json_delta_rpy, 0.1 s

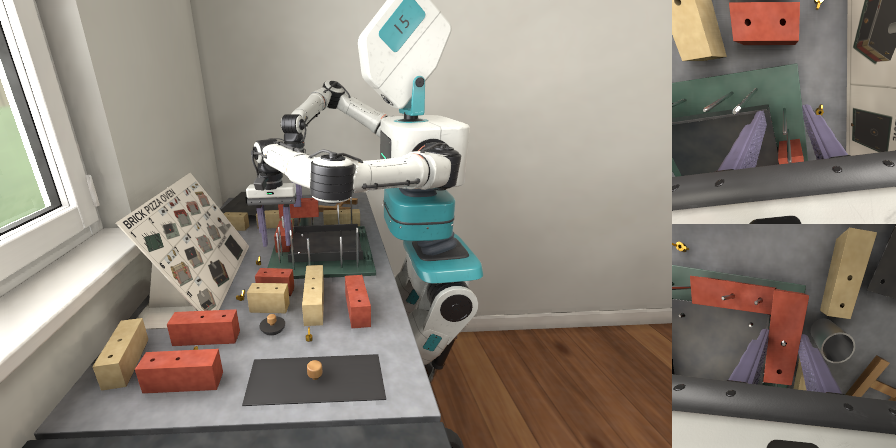R 432 -93 130, 1 0 -100, -1 -100 0, 44. L 480 149 90, 0 0 -100, 100 -1 0, 55. Base. Camera 321 1106 521, -1 -93 -37, -100 3 -3

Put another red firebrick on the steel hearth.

{"right": {"position": {"x": -0.1, "y": 0.1, "z": -14.0}, "grip": 0.26}}
